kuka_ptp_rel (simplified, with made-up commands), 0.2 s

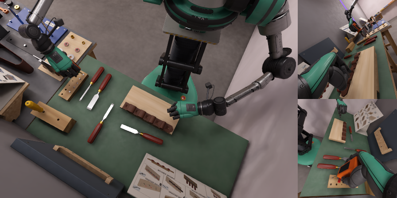R joints 71 92 -78 85 121 -76 -64, 361 -496 1003, -23 -2 -97, 57 81 -16, 36, tips 13 19 124, 22 69 126, 4 71 126, -13 69 121, -28 65 110. L joints 33 42 -53 103 97 -35 -54, 430 -9 927, 13 -48 -87, -22 84 -50, 0, tips 21 -44 81, 18 -46 124, 6 -44 74, -10 -40 66, -22 -39 60. Torso joints 337. Base. Camera 679 -84 1732, -33 -5 -94, -25 97 4

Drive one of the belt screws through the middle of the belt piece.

R: PTP_REL {A1 0.25, A2 -3.81, A3 0.70, A4 -3.36, A5 -2.35, A6 -3.23, A7 2.45}
R: GRIP(20.6)
